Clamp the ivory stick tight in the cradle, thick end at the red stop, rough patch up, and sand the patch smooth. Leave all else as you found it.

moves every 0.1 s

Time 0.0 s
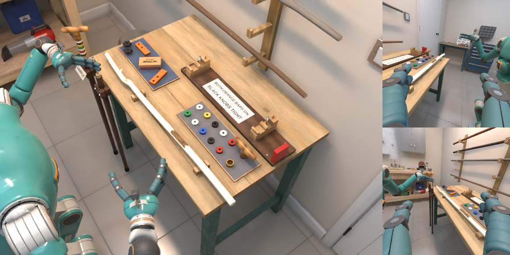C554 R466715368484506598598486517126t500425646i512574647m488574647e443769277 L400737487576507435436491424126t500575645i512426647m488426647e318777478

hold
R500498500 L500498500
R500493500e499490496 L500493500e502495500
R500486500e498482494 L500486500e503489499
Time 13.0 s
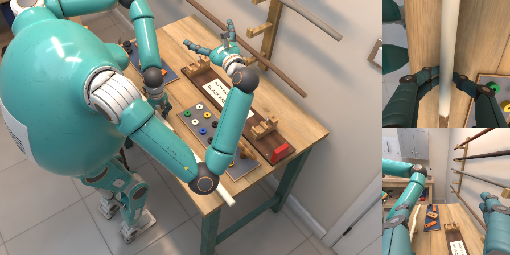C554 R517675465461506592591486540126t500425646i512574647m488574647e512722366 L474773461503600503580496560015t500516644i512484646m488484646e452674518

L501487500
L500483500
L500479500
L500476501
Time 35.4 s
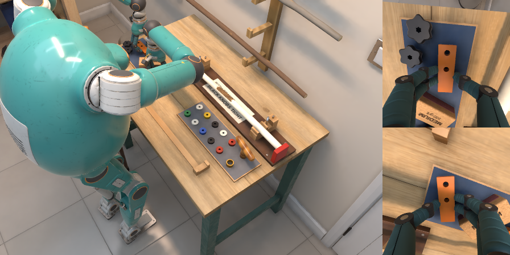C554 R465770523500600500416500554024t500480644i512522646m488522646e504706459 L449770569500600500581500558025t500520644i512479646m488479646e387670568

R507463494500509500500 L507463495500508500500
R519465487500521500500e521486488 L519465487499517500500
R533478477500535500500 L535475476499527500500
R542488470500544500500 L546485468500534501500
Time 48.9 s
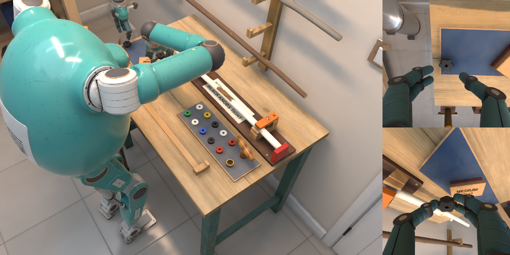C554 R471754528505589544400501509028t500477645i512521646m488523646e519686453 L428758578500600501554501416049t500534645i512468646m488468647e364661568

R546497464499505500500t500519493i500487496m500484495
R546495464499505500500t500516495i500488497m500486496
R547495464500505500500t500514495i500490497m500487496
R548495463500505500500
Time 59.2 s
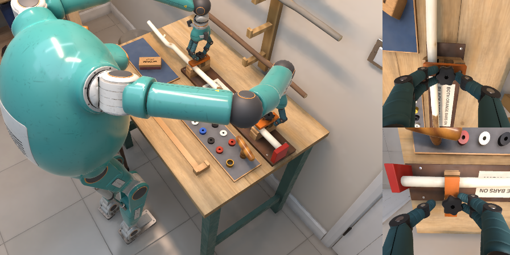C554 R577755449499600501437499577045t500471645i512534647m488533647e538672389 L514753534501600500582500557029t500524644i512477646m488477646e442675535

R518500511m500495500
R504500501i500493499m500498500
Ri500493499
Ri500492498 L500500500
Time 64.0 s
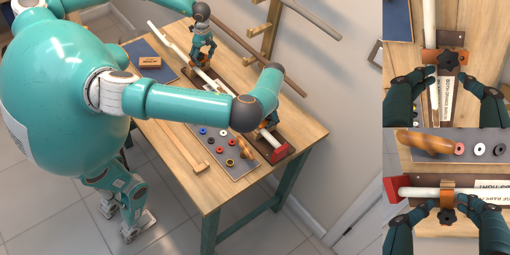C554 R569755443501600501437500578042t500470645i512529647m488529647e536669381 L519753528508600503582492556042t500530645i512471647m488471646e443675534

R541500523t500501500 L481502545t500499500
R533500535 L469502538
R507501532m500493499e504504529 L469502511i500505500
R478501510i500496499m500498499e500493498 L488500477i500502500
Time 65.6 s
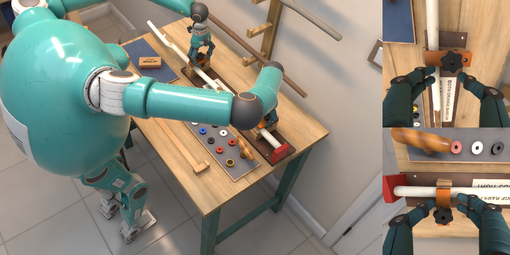C554 R567756445501600500437500578042t500469646i512528646m488528647e537669382 L518754527508600503582492556042t500530646i512472646m488471646e442675535

R534499508t500501500 L496501536
R540500530 L475502543
R521500533m500492499 L468502528
R494501525 L474502498
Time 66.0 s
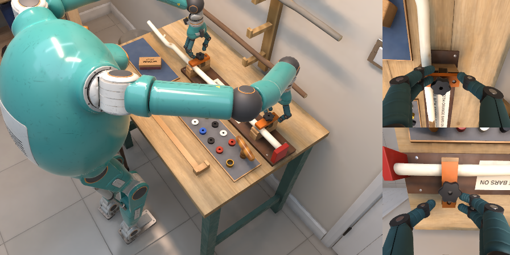C554 R579756454500600500437499578043t500470646i512531647m488530647e538674394 L511754541508600502582492557043t500530645i512471646m488469647e435674544

R469501498e498490484 L498500467e504492496
R460500473e495483461 L523498455
R480502477 L532499471
R512500496t500508498 L527501500t500495499
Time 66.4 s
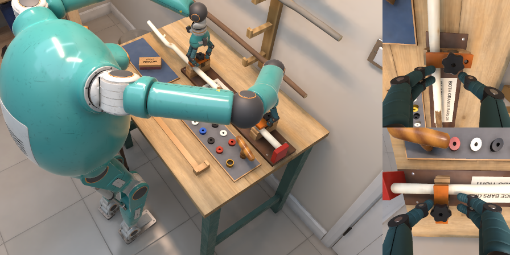C554 R568756448501600500437500578043t500468646i512529647m488528646e537670385 L517754527508600503582492556043t500531646i512472646m488471646e442674536

R519499505t500503499 L503501533
R508500504t500501500 L476502547
L466500533
Rt500499500 L470501503
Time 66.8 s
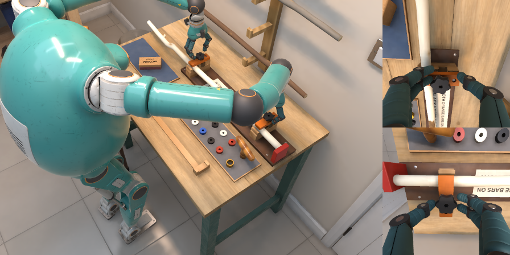C554 R573756450500600500437500578040t500471645i512528647m488528646e538671388 L511754540508600502582492557043t500529645i512470647m488469647e436674543

L496501469
L522500455
L523500463t500498500
L508500481t500493499
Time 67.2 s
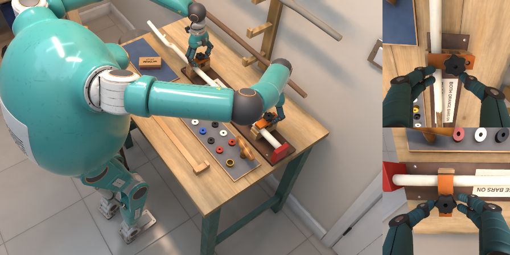C554 R573756450500600500437500578041t500470645i512528647m488528646e538671388 L514754527508600502582492556045t500533646i512472646m488471646e440674538

R499499500 Lt500498500
hold
L500501501
hold
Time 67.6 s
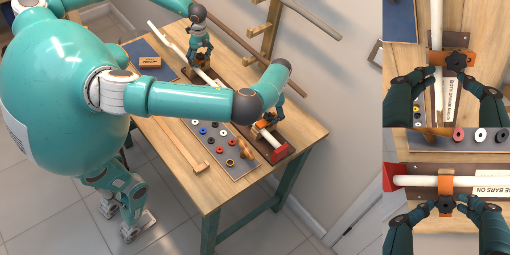C554 R573756450500600500437500578041t500470645i512528647m488528646e538671388 L515754525508600502582492556041t500529645i512472646m488471646e441673538

L501500500
R501501500 L501500500
R501501500
hold
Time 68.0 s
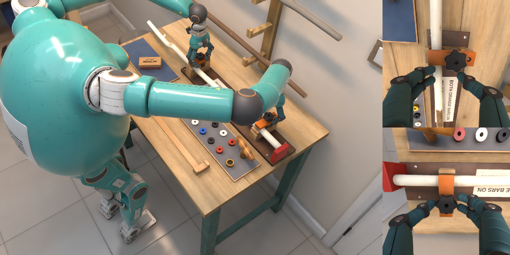C554 R574756450500600500437500578041t500470645i512528647m488528646e538672388 L515754525508600502582492556041t500529645i512472646m488471646e441674537

hold
R500499500500504500500t500507500i500495500m500495500 L512500509
R500499500500508500500t500510500 L520500519
R501500501500506500500t500504500i500495500m500495500 L500501534
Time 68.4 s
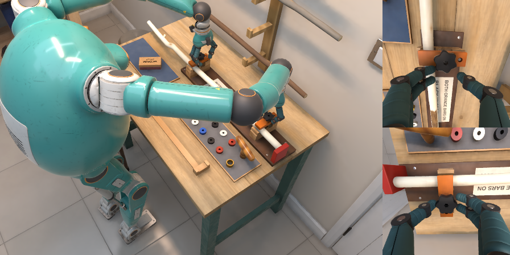C554 R574756450500600500442500581033t500475645i512526647m488525646e538672388 L520754529508600502582492556041t500529645i512472646m488471646e443676533

Rt500499500i500499500m500499500 L475501544
Rt500508497i500492498m500492498 L465501531
R500501501t500519493i500485495m500485495 L473502500
Rt500526489i500480493m500481493 L500500467
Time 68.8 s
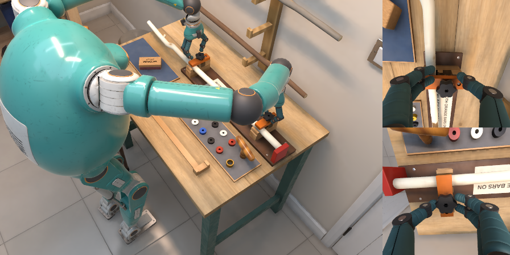C554 R574756450500600500444500583031t500476645i512523646m488523646e538672389 L509755538509600502582492556042t500529645i512471646m488470647e434673546

Rt500526489i500482494m500483494 L523499457500500501500
Rm500482494 L521500479498501505500
L506500508497502508500t500493499
Ri500481494 L498499520498500505500t500498499
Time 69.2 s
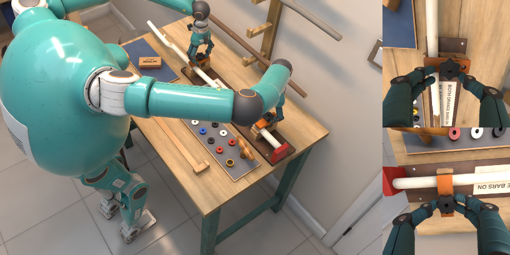C554 R574756450500600500444500583029t500477645i512523646m488523646e538672389 L515754532502600501583498556042t500530646i512472646m488471646e442676536

L498501508498500502500
hold
hold
hold
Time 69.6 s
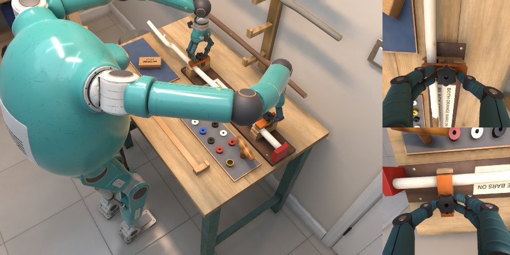C554 R574756450500600500444500583029t500477645i512523646m488523646e538672388 L514755534500600499583500556041t500529645i512472646m488471646e442677535

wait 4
L499499501
hold
hold
hold
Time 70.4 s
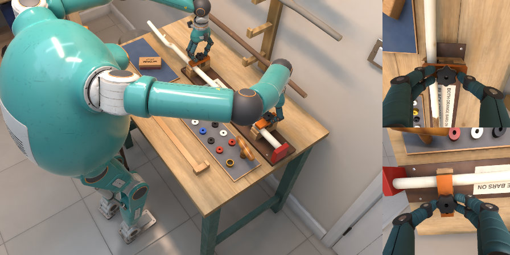C554 R574756450500600500444500583029t500477645i512523646m488523646e538672388 L514754534500600499583500556041t500529645i512472646m488471646e442676535

R500500500500507500500 L499500501501523500500t500493500i500505500m500505500
R500500500500515500500 L498500501501543500500t500491500
R500500500500521500500 L498500501500536500500t500502500
R500500500500526500500 L499500500499521500500i500505500m500499500
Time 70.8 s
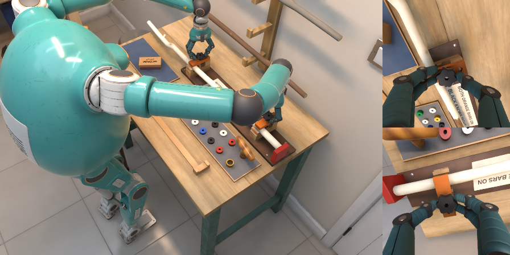C554 R574756450500600500456500590029t500477645i512523646m488523646e538672388 L514754534500600501598500521035t500527646i512476646m488475646e442676536

R500500500500533500500e500497501 L499500499500509500500t500503500m500499500
R500500500501539499500 L500500500500502500500t500495499i500502499m500503499
R500500500501546499500 Lt500485496i500508497m500511497
R500500501501550500500 Lt500476492i500515495m500518495
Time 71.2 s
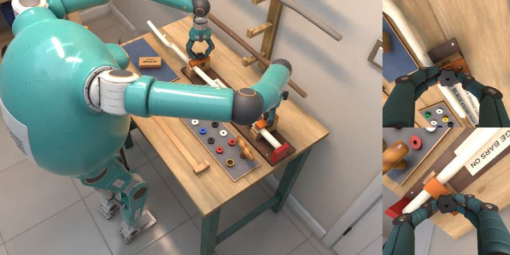C554 R574756449500600500518500598028t500477645i512523646m488523646e538671388 L514754534500600500600500508032t500527645i512479646m488478646e441677536

R499500501501552500500e500498502 Lt500477492i500515495
R498500502501553500500m500487496 Lt500477492i500516495m500516495
R498500503501553500500t500522491m500489496 Lt500477491i500516494m500517494
R498500504501551500500
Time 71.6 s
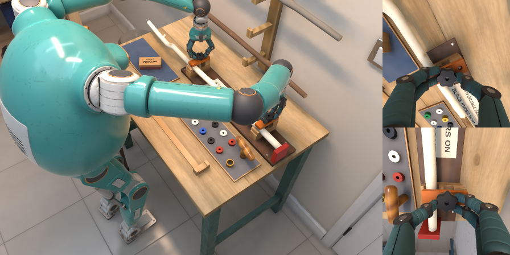C554 R574756449500600499582500557025t500478644i512523646m488518645e538671388 L514754534500600500600500508029t500525645i512481646m488479646e442677536

R499500505501539500500i500482494m500491497e500496503
R500500501500492500500 L500500500500500500500
hold
hold
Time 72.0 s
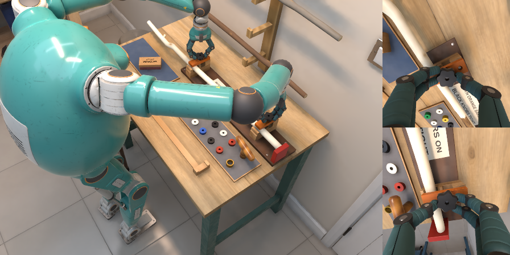C554 R574756448500600499588501548025t500478644i512524646m488517645e538670389 L514754534500600500600500507029t500525645i512481645m488479646e442677536

Rm500493498
hold
Rt500516494i500485495m500495498
Rt500506499i500495499m500498500
Rt500499500i500501500m500501500
Rt500498500i500502500m500502500
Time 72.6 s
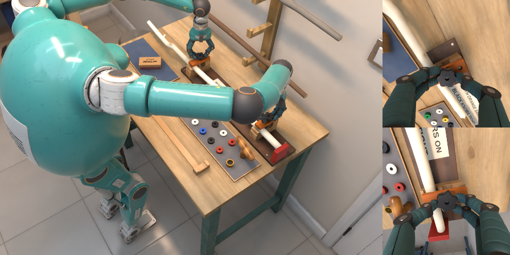C554 R574756448500600499588500547027t500477645i512525647m488518645e538670389 L514754534500600500600500507029t500525645i512481645m488479646e442677536

Rt500497500i500503500m500503500
Rt500497500i500504500m500504500
R500500500t500493500i500505500m500511501
Rt500493500m500511501
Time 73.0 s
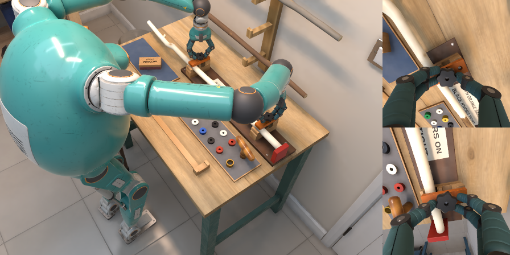C554 R574756449500600499588500548037t500472645i512529647m488523645e538670389 L514754534500600500600500508029t500525645i512481645m488479646e442677536

Rt500496500m500508501
hold
R500498500 L499500501500501500500
R500488500 L500500500500506500500
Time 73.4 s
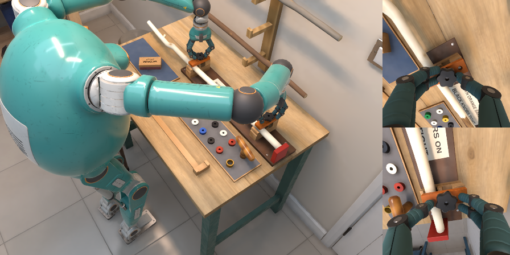C554 R574756449500600499588500548046t500468645i512531647m488531646e538670389 L514754534500600500600500507029t500525645i512481645m488479646e442677536

R499477498500500499500 L500500500500513500500
R496471487502500495500 L499500500500520500500
R493471474505500490500 L499500499500526500500i500512496m500517494
R491475461507500483500 L499500498500533500500
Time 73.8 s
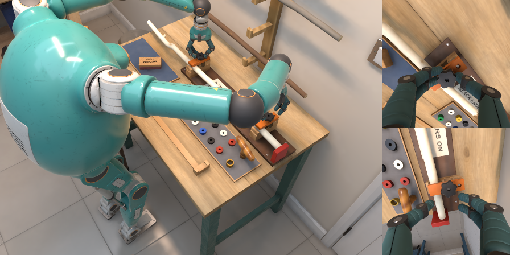C554 R573745443508600503587491548046t500468645i512531647m488531646e535662378 L514754535500600501598500479025t500525644i512485644m488480645e442677536

R489480456509500478500 L499500497500537500500i500508497
R489486467508499483500 L498500497499532500500
R492492480504499490500 L497500497499525501500i500507498
R496495487502500494500 L497500497500520501500
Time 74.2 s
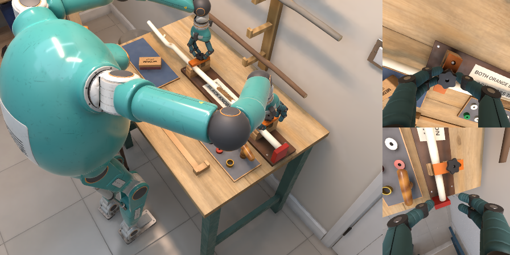C554 R570738429533594513582465546046t500468645i512531647m488531646e523653357 L515754535501600500580500439025t500525645i512486644m488480645e442678536

R496495488503500495500 L496500496500519501500
R496495487503500494500 L496500496499520501500t500479492i500506498m500516494
R500501504499500502500 L499499500500494500500
hold
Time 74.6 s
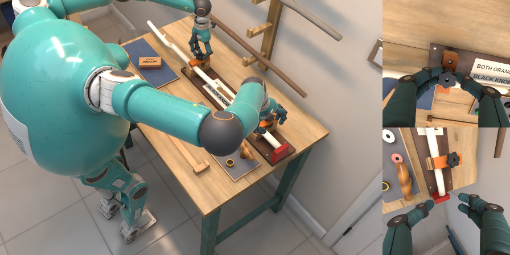C554 R569737426537592515580460545046t500468645i512531647m488531646e521652354 L515754535501600501573500431025t500525644i512486644m488479645e442678535

hold
hold
hold
R497496490501501496500 L498499500500504500500
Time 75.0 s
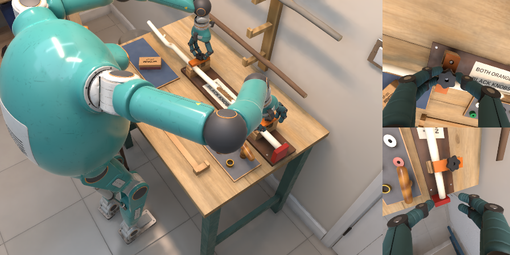C554 R569737427535593514581462545046t500468645i512531647m488531646e522652356 L515754535501600501575500434025t500524644i512486644m488479646e442678535

R494493482503501492500 L498499499500508500500t500480492i500505498
R492492479504500491500 L499499499500512500500
R493493481503500493500 L499499499500516500500
R496496489 L499499499500520500500
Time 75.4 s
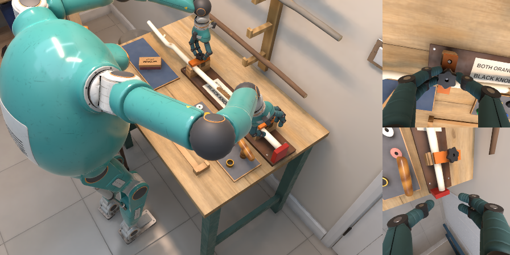C554 R567734419546587518576451542046t500468645i512531647m488531646e514647348 L515754535501600501564500423026t500524644i512485645m488479646e442678535

L498500498500522501500
R500500501 L499500500500496500500
hold
hold
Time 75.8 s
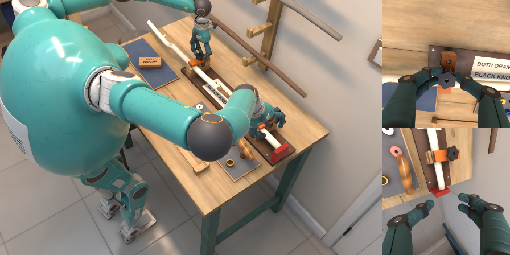C554 R567734419546587518576451542046t500468645i512531647m488531646e513647348 L515754535501600501562500421025t500524644i512485644m488479646e442678535

L499500500500501500500
hold
Lt500486495i500504499m500513496
L499499500t500496499i500501500m500504499
Lt500501500i500499500m500499500
Lt500502500i500498500m500498500
Lt500503500i500496500m500497500
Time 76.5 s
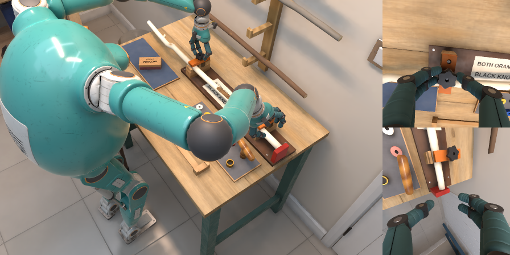C554 R567734419546587518576451542046t500468645i512531647m488531646e513647348 L515754535501600501561500421030t500527645i512484645m488477646e442678535

Lt500504500i500494500m500495500
Lt500514500i500481501m500487500
Lt500517501i500478502m500483501
Lt500511501i500482502
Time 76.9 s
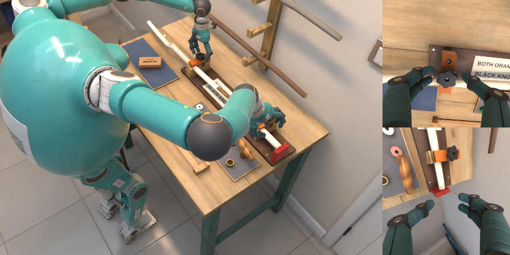C554 R567734419546587518576451542046t500468645i512531647m488531646e513647348 L515754535501600501561500421061t500541645i512465646m488463647e442678535

Li500490500
Lt500501500i500495500
hold
Lm500499500
L500498500
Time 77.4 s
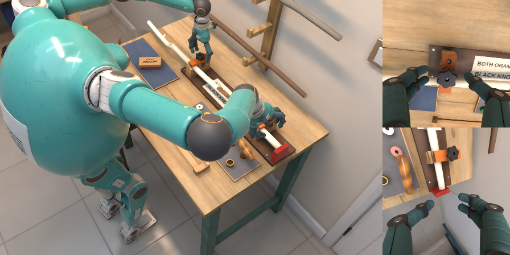C554 R567734419546587518576451542046t500468645i512531647m488531646e513647348 L515754535501600501561500421068t500543646i512458647m488458647e442678535

L500495500
L500486500
L495479501
L479484504500502499500
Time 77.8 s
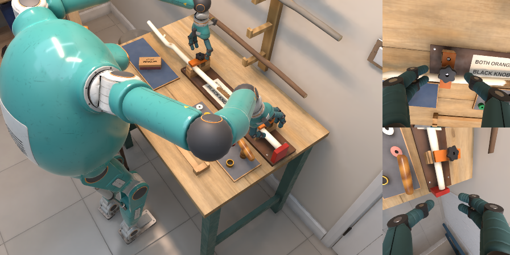C554 R567734419546587518576451542046t500468645i512531647m488531646e513647348 L514748535501600501561500421069t500544646i512458647m488458647e441674538

L463494507500505497500
L454504509500510494500
L451510508500515491500
L447513507501519489500
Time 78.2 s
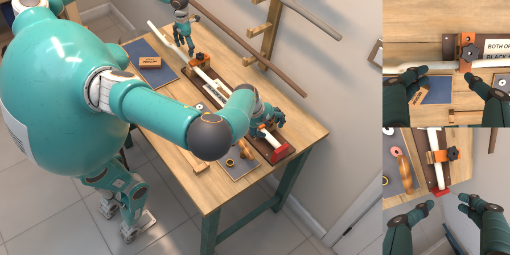C554 R567734419546587518576451542046t500468645i512531647m488531646e513647348 L496749539511599502549496413069t500544646i512458647m488458647e420670556

L443513507503520487500
L440514508504521486500
L441514508504521487500
L447513507504518489500
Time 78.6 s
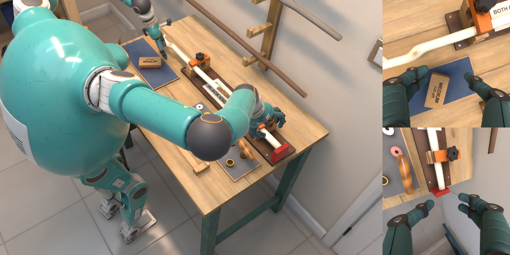C554 R567734419546587518576451542046t500468645i512531647m488531646e513647348 L471755543532595501518495402069t500544646i512458647m488458647e389670568

L456511506505514491500
L466508504504510493500
L475506503e473496499
L485503502500502499500
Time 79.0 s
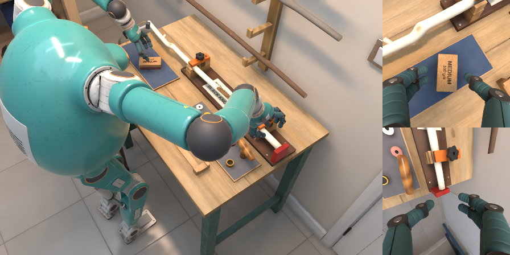C554 R567734419546587518576451542046t500468645i512531647m488531646e513647348 L455759545542591501502500400069t500544646i512458647m488458647e370669569

R500500500 L495501501
hold
hold
hold
hold
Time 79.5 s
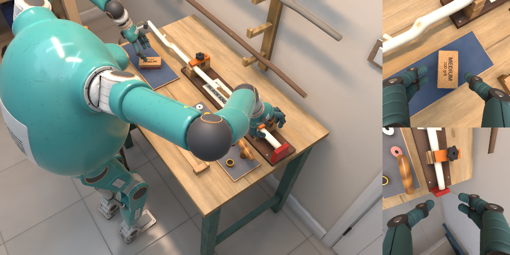C554 R567734419546587518576451542046t500468645i512531647m488531646e513647348 L454759545542591500501500400069t500544646i512458647m488458647e369669569

L503509499500499500500
L506518498501498500500
L507522497
L506523498500499499500
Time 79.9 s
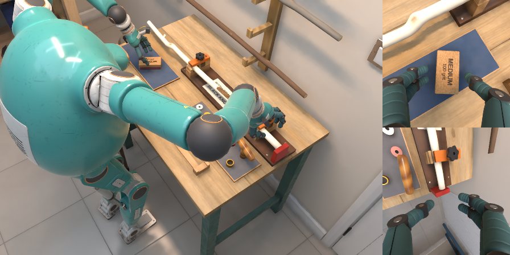C554 R567734419546587518576451542046t500468645i512531647m488531646e513647348 L456765545542591502503500400069t500544646i512458647m488458647e372674569

L505520499
L503515500500499500500
L502508500
hold
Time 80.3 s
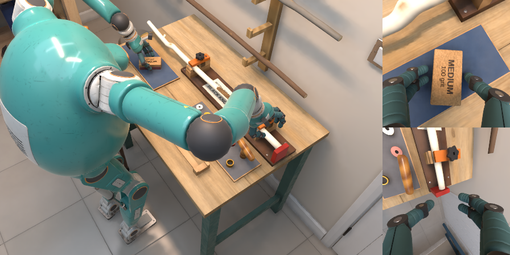C554 R567734419546587518576451542046t500468645i512531647m488531646e513647348 L458772544542591502504500400069t500544646i512458647m488458647e375680569

hold
hold
Lt500492500i500508500m500508500
Lt500488500i500512500m500512500
Lt500488500i500512500m500512500
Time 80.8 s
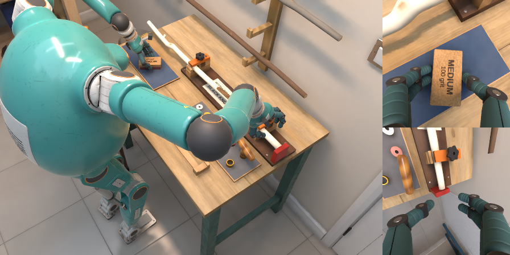C554 R567734419546587518576451542046t500468645i512531647m488531646e513647348 L458772544542591502504500400057t500537646i512464647m488464647e375680569

Lt500494499i500505499m500504499
Lt500485496i500511498m500511498
Lt500475492i500518495m500518495
L500493500m500519495
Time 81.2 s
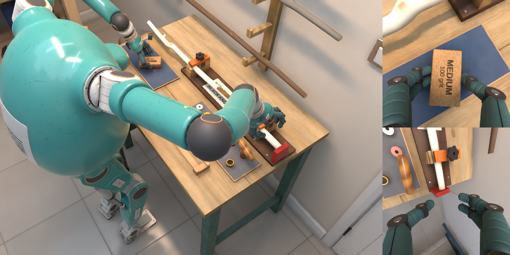C554 R567734419546587518576451542046t500468645i512531647m488531646e513647348 L458772544542591502504500400050t500533645i512467646m488467647e375680569

L500482500t500476493i500520495m500521495
L502470499500501500500m500520495e498476501
L506460497500503500500t500477494i500519496m500519496
L517462488500506501500
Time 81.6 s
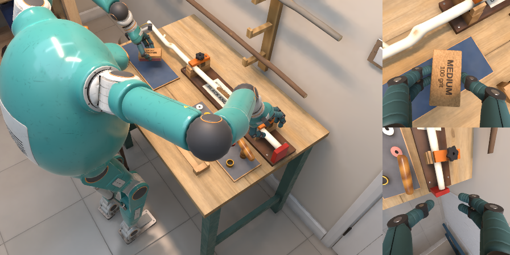C554 R567734419546587518576451542046t500468645i512531647m488531646e513647347 L460757543543590501501500400049t500533645i512467646m488467646e374671569

L533475475500509502500t500478494i500518496
L545486468500510501500m500518496
L550492465500511501500e556502493
L550495465500511501500e558502489
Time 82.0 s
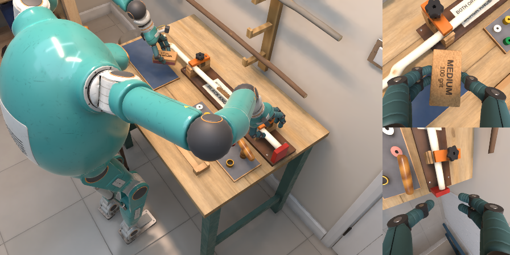C554 R567734419546587518576451542046t500468645i512531647m488531646e513647348 L479751529540591494485500401050t500533645i512467646m488467646e393669567

L550495465500511500500e555503485
L550495464500511500500e553504480
L551494464500511499500e550504476
L550496464500511499500e547505473
